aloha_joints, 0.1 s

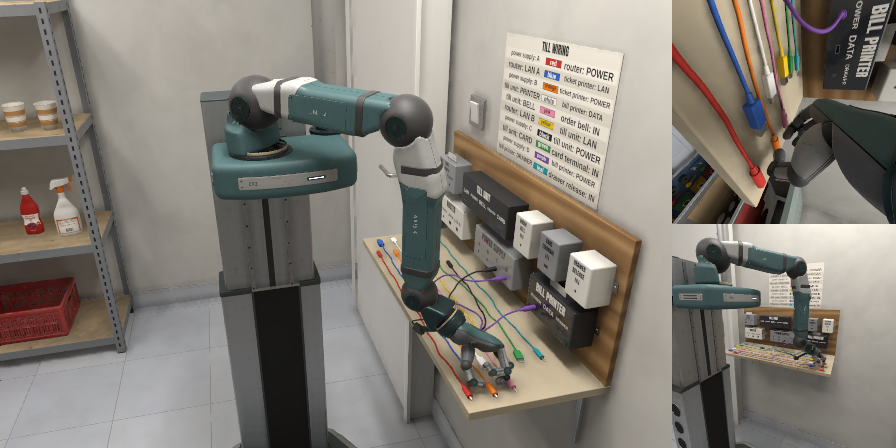R joints -48 85 95 -54 -57, 441 396 893, 67 0 -74, 0 100 0, 10, tips 18 29 107, 18 65 108, 6 43 74. Torso joints 936. Base. Camera 1239 -66 1664, -89 17 -41, 20 98 -3
[-0.840, 1.482, 1.660, -0.940, -0.988, 0.10, 0.018, 0.029, 0.107, 0.018, 0.065, 0.108, 0.006, 0.043, 0.074, 0.936, 0.000, 0.000, 0.000]

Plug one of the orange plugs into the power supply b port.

[-0.841, 1.515, 1.627, -0.947, -0.988, 0.11, 0.018, 0.029, 0.107, 0.018, 0.064, 0.108, 0.006, 0.043, 0.074, 0.936, 0.000, 0.000, 0.000]
